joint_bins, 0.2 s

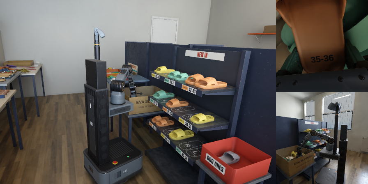R joints -37 60 86 -22 34 -80, 493 276 634, 15 -15 -98, -71 -71 0, 82. Torso joints 387. Base. Camera -833 -1420 1375, 60 75 -27, 78 -62 3

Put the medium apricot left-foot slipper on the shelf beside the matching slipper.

128 128 129 128 127 128 195 128 128 128 128
